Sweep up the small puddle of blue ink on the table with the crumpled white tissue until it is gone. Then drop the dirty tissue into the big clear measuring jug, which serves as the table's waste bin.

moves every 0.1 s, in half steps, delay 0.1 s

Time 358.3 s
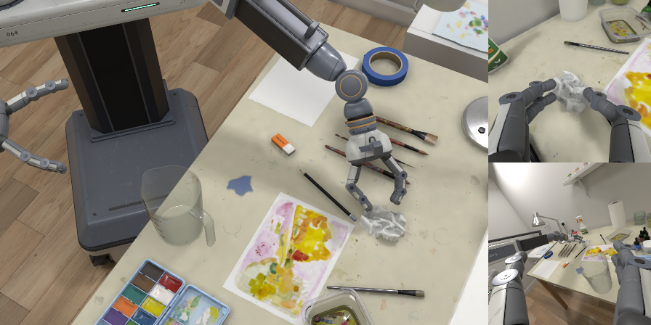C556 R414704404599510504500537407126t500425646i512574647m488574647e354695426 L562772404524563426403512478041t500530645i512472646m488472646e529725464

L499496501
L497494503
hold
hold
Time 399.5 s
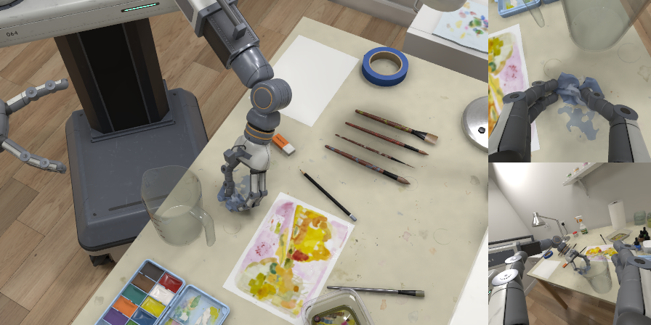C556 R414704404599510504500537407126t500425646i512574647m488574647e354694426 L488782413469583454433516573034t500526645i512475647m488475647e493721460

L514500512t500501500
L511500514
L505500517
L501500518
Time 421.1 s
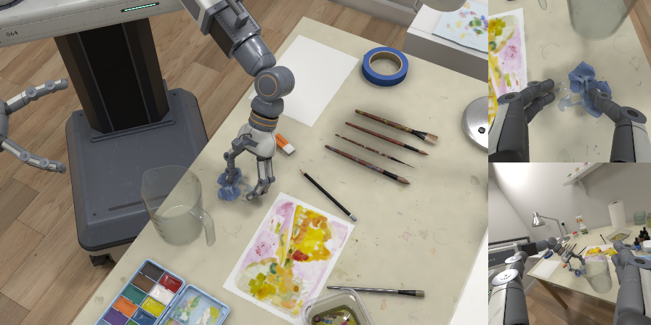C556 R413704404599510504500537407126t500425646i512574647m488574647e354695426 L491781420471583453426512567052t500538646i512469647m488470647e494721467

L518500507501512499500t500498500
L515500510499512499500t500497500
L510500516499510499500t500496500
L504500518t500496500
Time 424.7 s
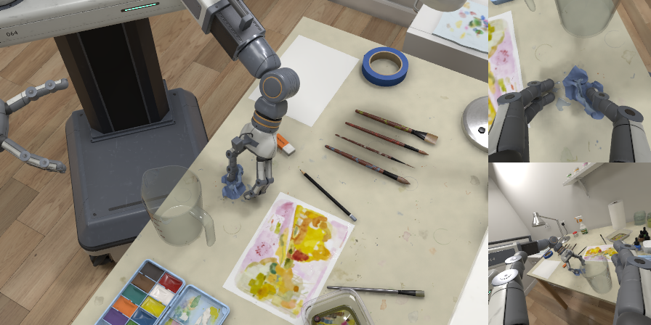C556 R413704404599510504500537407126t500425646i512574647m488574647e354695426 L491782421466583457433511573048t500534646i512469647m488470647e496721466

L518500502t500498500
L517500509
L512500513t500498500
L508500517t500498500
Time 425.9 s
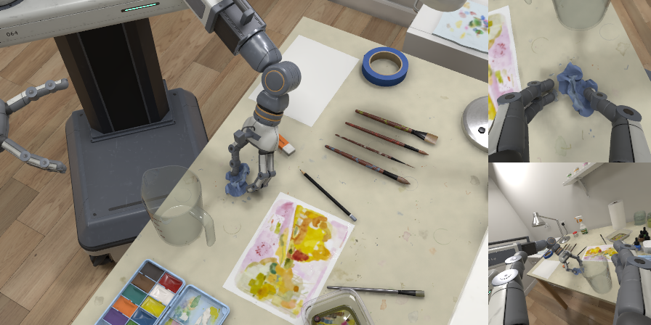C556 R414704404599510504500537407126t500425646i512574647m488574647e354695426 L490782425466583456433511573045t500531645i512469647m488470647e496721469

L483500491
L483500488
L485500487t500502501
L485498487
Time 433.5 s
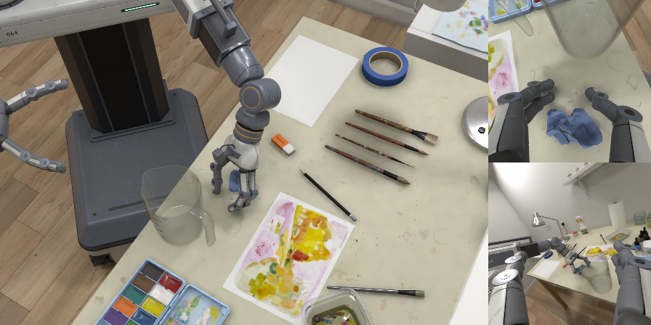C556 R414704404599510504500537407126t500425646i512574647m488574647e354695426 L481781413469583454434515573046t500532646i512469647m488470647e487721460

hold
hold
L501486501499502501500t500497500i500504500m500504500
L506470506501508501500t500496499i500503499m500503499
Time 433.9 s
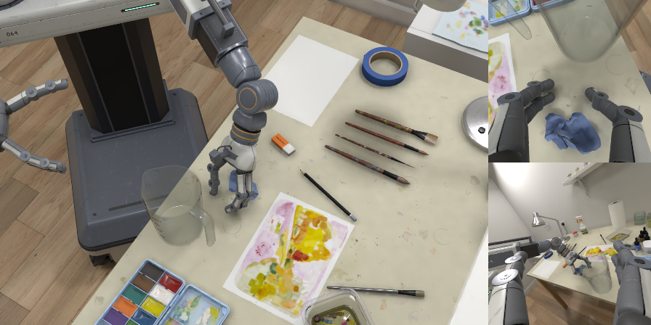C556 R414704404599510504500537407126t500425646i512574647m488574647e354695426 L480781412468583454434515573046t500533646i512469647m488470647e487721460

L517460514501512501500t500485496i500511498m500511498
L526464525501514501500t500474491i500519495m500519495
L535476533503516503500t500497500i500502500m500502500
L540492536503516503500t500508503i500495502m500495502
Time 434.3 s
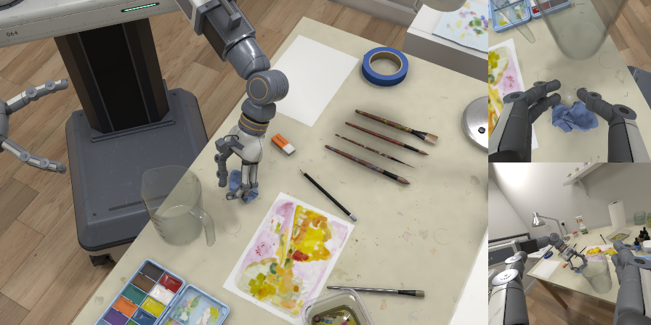C556 R414704404599510504500537407126t500425646i512574647m488574647e354694426 L484775416464583458440513579015t500515641i512482644m488483644e491716461

L536512532501512501500i500491503
L528528526501508501500
L515532516
L507526507
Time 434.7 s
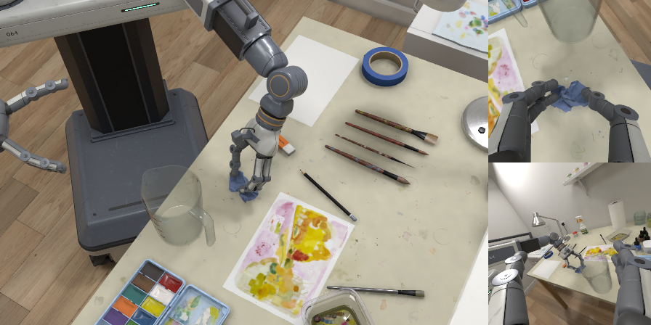C556 R414704404599510504500537407126t500425646i512574647m488574647e354694426 L491779422459583462446511583035t500527645i512475647m488475647e500719463

L499518501
L499510499
L504504493500502500500
L512500489m500499500
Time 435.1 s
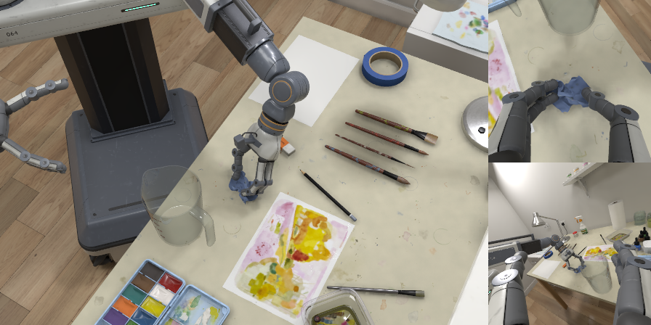C556 R414704404599510504500537407126t500425646i512574647m488574647e354694426 L491782422459583462446511583035t500527645i512475647m488475647e500721463

L517498486
L519498490
L517498500
L515498510
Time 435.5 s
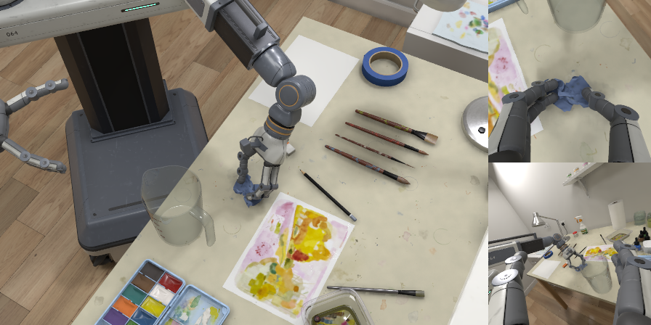C556 R414704404599510504500537407126t500425646i512574647m488574647e354695426 L494782420459583463447511584036t500527645i512475647m488474647e504722460

L510498519m500499500
L502498523
L491498520
L486498514
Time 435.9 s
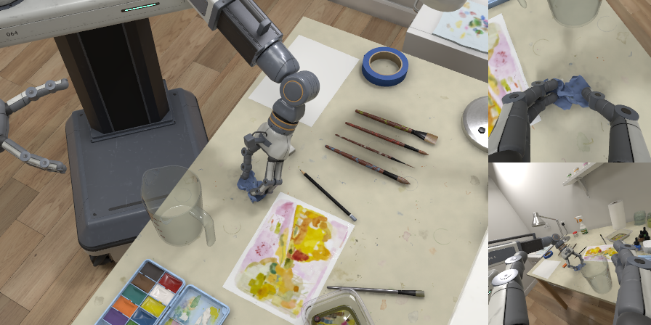C556 R414704404599510504500537407126t500425646i512574647m488574647e354695426 L496782423459583463447511584036t500527645i512474647m488473647e505722463

L480498505m500501500
L479498498
L483498488
L490498481
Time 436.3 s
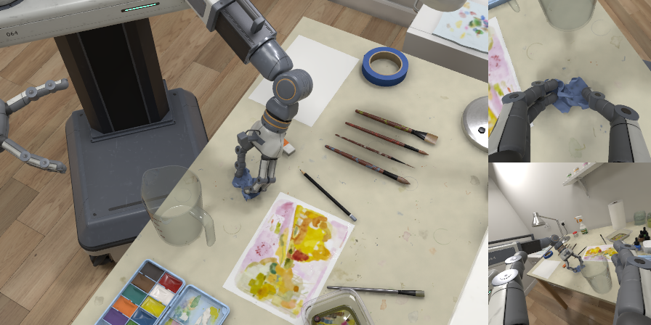C556 R414704404599510504500537407126t500425646i512574647m488574647e354694426 L492782424459583463447511584036t500527645i512474647m488474647e502721464

L502498479
L510498482
L517498492
L520498500m500499500
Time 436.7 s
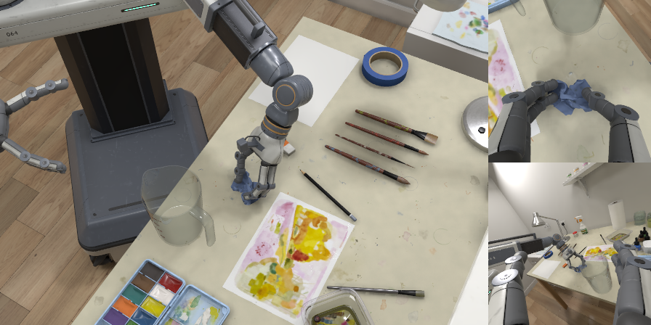C556 R414704404599510504500537407126t500425646i512574647m488574647e354694426 L493782420459583463447511584036t500527645i512474647m488475646e503722460

L518498510
L514498514
L505498520
L495498521
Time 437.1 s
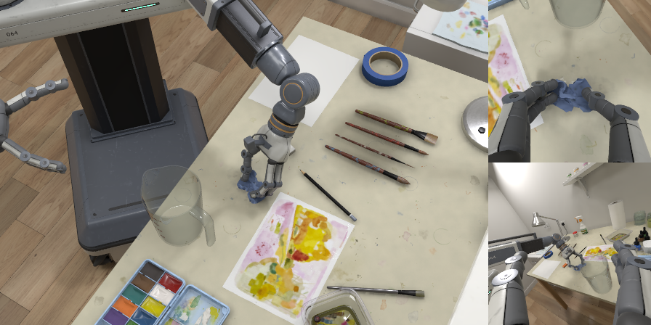C556 R414704404599510504500537407126t500425646i512574647m488574647e354695426 L496782421459583463447511584036t500527645i512474647m488474646e505722461

L486498517
L480498508
L479498498
L480498491
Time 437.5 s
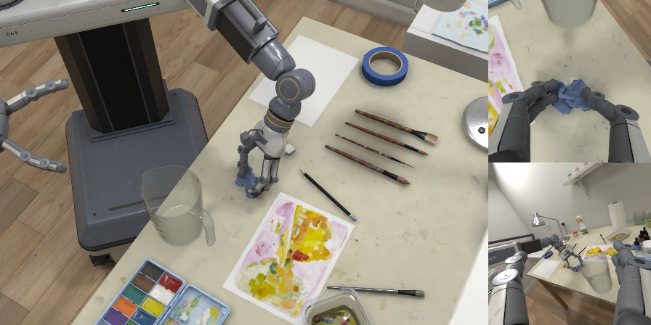C556 R414704404599510504500537407126t500425646i512574647m488574647e354695426 L493782424459583463447511584036t500527645i512474647m488474646e503721464

L489498486
L499498482
L507498482
L514498486
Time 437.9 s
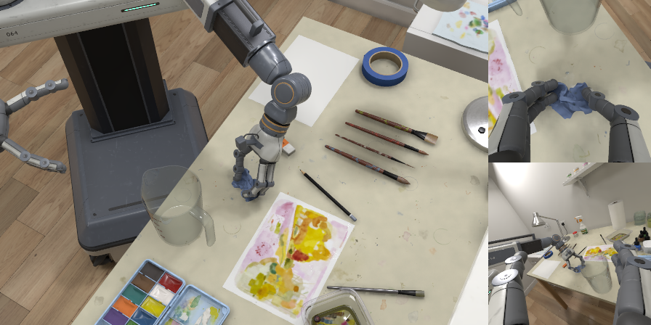C556 R414704404599510504500537407126t500425646i512574647m488574647e354694426 L492782421459583463447511584036t500527645i512474647m488474646e501721462

L518498496
L520498506
L515498516
L508498520
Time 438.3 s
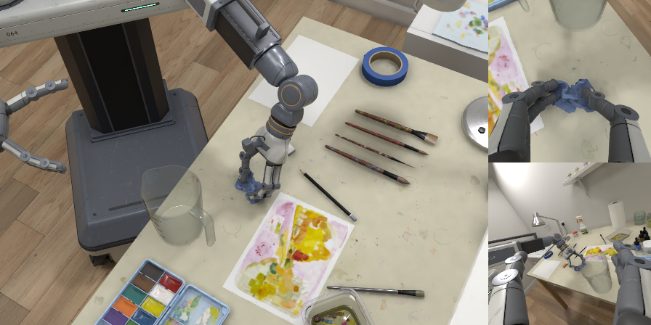C556 R414704404599510504500537407126t500425646i512574647m488574647e354695426 L495782420459583463447511584036t500527645i512474647m488474646e504722460

L498498521
L488498517
L483498511
L479498504
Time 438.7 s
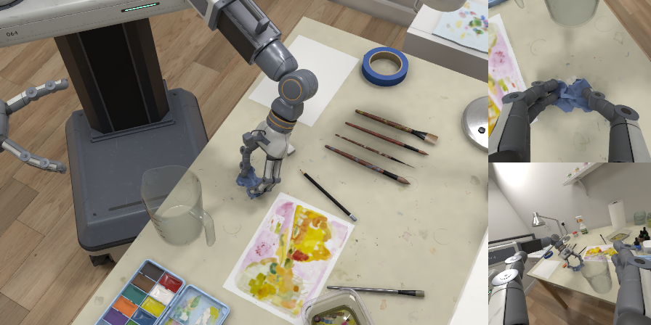C556 R414704404599510504500537407126t500425646i512574647m488574647e354695426 L494782424459583463447511584036t500527645i512474647m488474646e503721464

L477498497
L478498491
L479498490
L479498490
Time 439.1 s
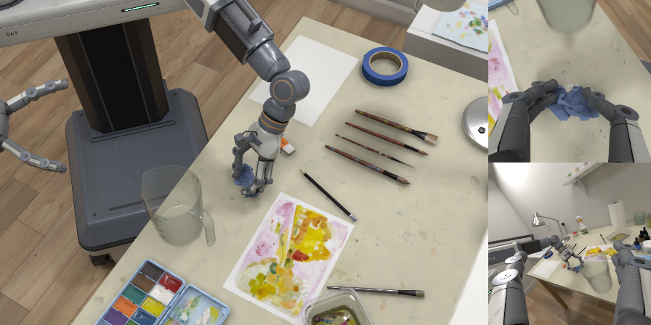C556 R414704404599510504500537407126t500425646i512574647m488574647e354695426 L490782423459583463447511584036t500527645i512474647m488474646e500721463

L478498491
L478498491
L479498490
L479498490
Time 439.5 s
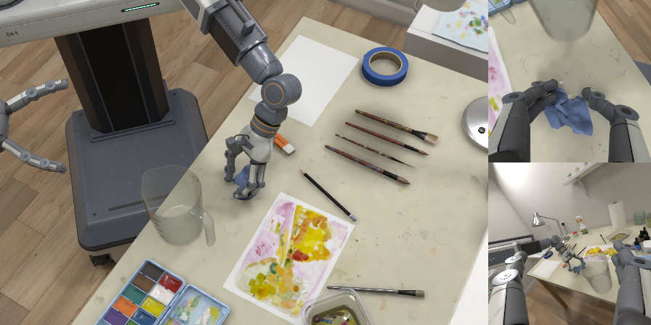C556 R414704404599510504500537407126t500425646i512574647m488574647e354694426 L486782421459583463447511584036t500527645i512474647m488474646e497721462

L479498490
L479500490
L479500490
L480498491
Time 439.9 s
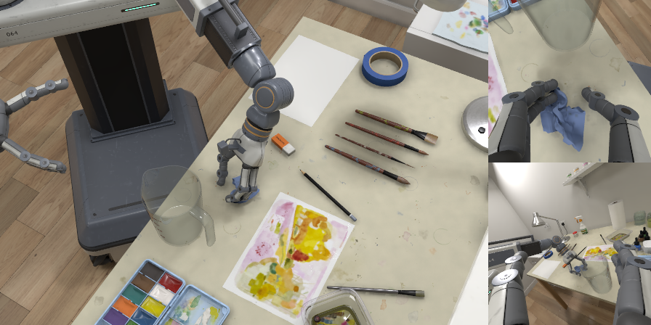C556 R414704404599510504500537407126t500425646i512574647m488574647e354694426 L481782418459583463447511584036t500527645i512474647m488474646e493721460

L486498494
hold
hold
hold
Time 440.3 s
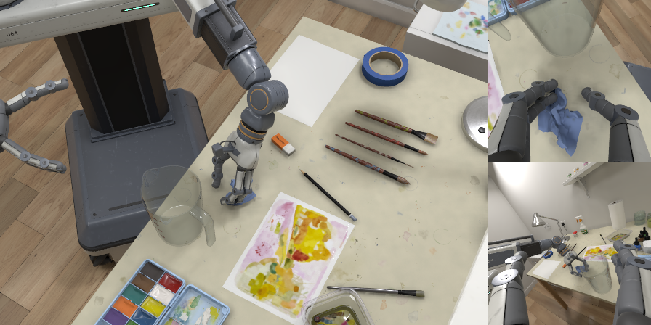C556 R414704404599510504500537407126t500425646i512574647m488574647e354695426 L480782417459583463447511584036t500527645i512474647m488474646e491721459

hold
hold
L501500501t500500501
hold
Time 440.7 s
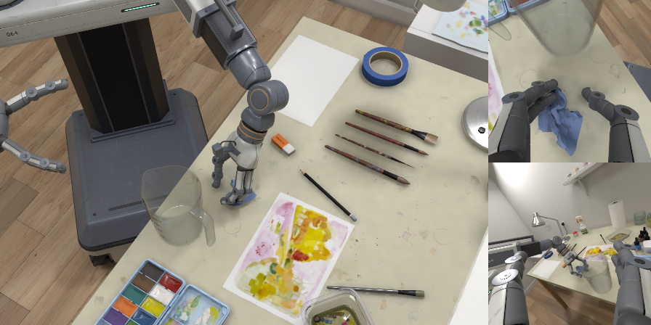C556 R414704404599510504500537407126t500425646i512574647m488574647e354695426 L480782417459583463447511584036t500527645i512474647m488474646e491721459

hold
L503488500t500505500i500496500m500496500
L507474502t500506500
L515462505501500499500i500496500
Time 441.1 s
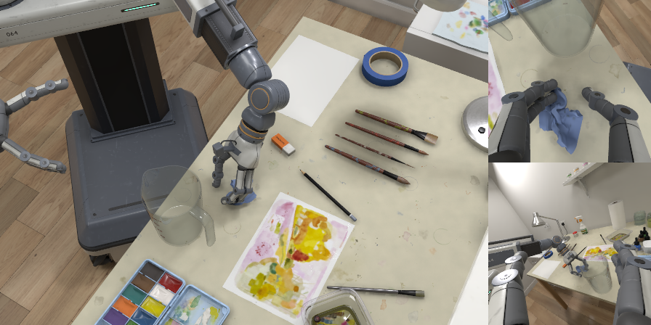C556 R414704404599510504500537407126t500425646i512574647m488574647e354695426 L480781417459583463447511584039t500529646i512473647m488472646e492721459

L527462508t500501500
L539474509501500501500
L546490511
L542512509
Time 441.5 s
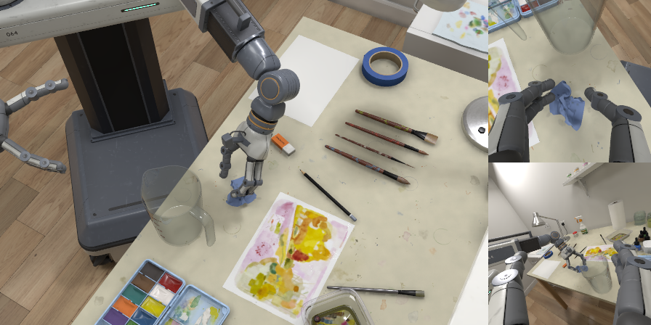C556 R414704404599510504500537407126t500425646i512574647m488574647e354695426 L486775419459583464446510584044t500532646i512470647m488470646e496716460

L531528506
L515532505
L506524503
L499514501
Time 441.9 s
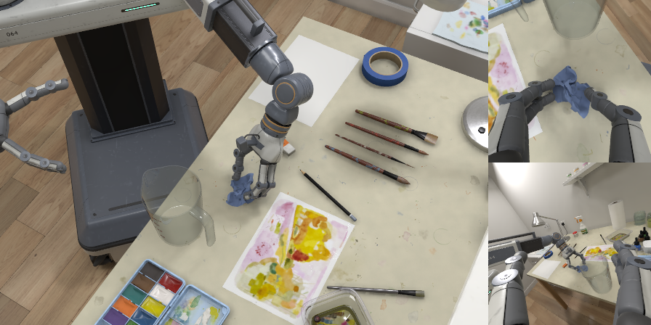C556 R414704404599510504500537407126t500425646i512574647m488574647e354694426 L492780420458583464447510584044t500531646i512470647m488470646e502719460

L499508501
hold
L500500500
L500500500
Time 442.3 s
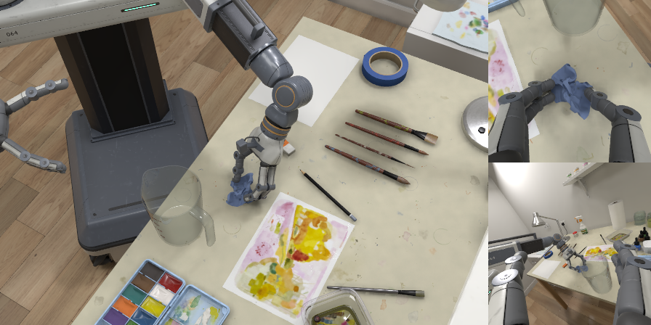C556 R414704404599510504500537407126t500425646i512574647m488574647e354694426 L492782420458583464447510584044t500531646i512470647m488470646e502721460

hold
Lt500500499
Lt500494500i500505500m500505500
L500500500500500500500
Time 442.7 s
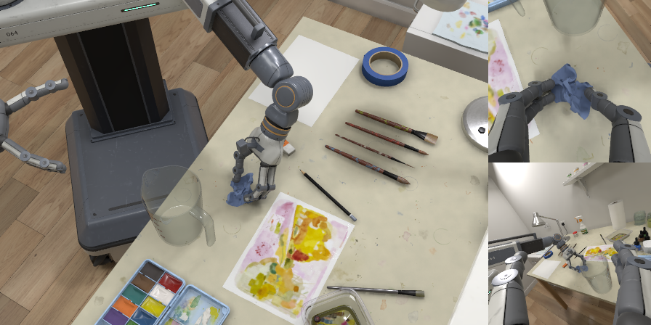C556 R414704404599510504500537407126t500425646i512574647m488574647e354695426 L492782420458583464447510584044t500531645i512470647m488470646e502721460

Lt500495500i500505500
Lt500495500i500505500m500505500
L497500503499500499500t500495500i500505500m500505500
L497500503497500497500t500495500i500505500
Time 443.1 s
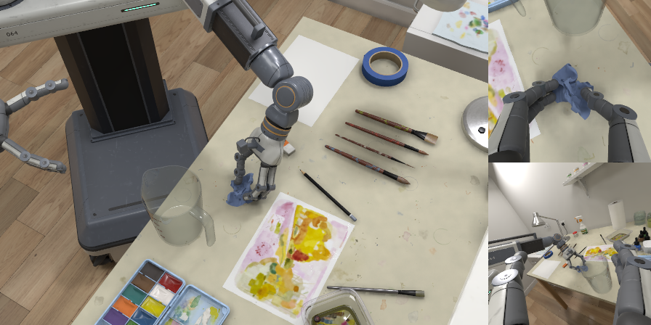C556 R414704404599510504500537407126t500425646i512574647m488574647e354695426 L492782420459583464447510584033t500524646i512476647m488472647e502721460

Lt500495500i500505500m500505500
L499500501496500499500t500495500i500505500m500505500
L500500503496500499500t500495500i500505500m500506500
L499500504496500499500t500495500i500505500m500506500
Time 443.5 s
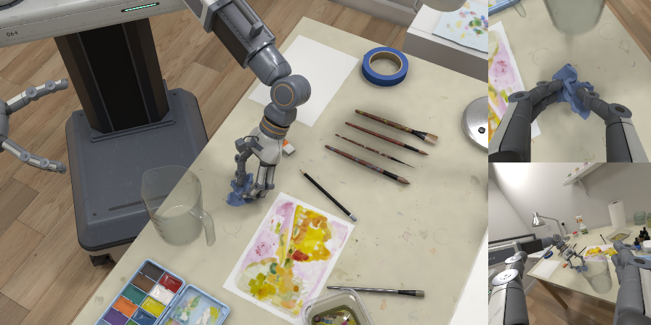C556 R414704404599510504500537407126t500425646i512574647m488574647e354695426 L492782420460583461447514584022t500518646i512483647m488475647e501722461

L497500503497500497500t500495500i500505500m500506500
L499500501497500497500t500495500i500505500m500506499
Lt500495500i500505500m500507499
L499498501t500495500i500505500m500507499
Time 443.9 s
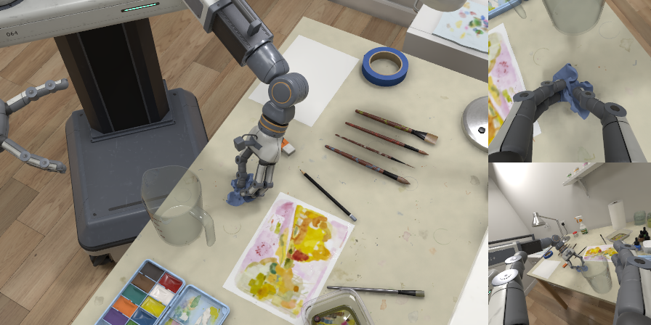C556 R414704404599510504500537407126t500425646i512574647m488574647e354695426 L492782420462583459447517583012t500512646i512487647m488479647e500721462

Lt500495500i500505500
Lt500495500i500505500m500505500
L499496501t500495500i500506500m500505500
Lt500495500i500506500m500505500
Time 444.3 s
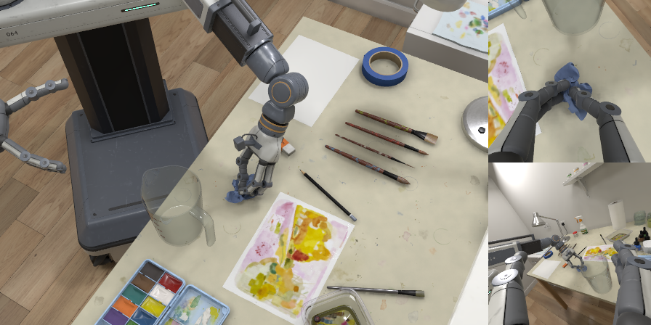C556 R414704404599510504500537407126t500425646i512574647m488574647e354695426 L492782420462583459447516583002t500507646i512493647m488484647e500721463

Lt500495500i500506500m500506500
Lm500505500
L499494501501498499500m500506500
L499486504504496496500m500507499
